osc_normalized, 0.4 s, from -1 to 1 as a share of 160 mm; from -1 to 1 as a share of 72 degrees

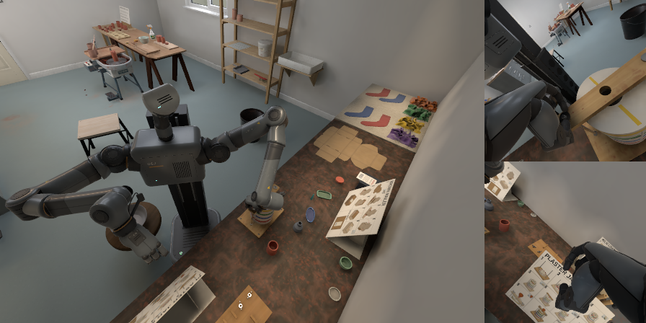R 468 -39 1138, -1 0 -100, 71 70 0, 14, tips 17 25 107, 26 67 109, 6 44 75, -13 40 67. L 240 372 935, 1 0 -100, 80 60 1, 7, tips 17 -29 108, 25 -61 109, 6 -44 66, -13 -42 58. Base. Camera 769 182 1859, -68 15 -72, 17 98 4

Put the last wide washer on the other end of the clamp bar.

[0.000, 0.000, 0.000, 0.000, 0.000, 0.000, 0.70, 0.000, 0.000, 0.000, 0.000, 0.000, 0.000, 0.000, 0.000, 0.000, 0.000, 0.000, 0.000, 0.000, 0.000, 0.000, 0.000, 0.000, 0.000, 0.81, -0.005, 0.028, 0.006, 0.000, -0.038, 0.014, 0.000, 0.000, 0.000, 0.000, 0.000, 0.000, 0.000, 0.000, 0.000]
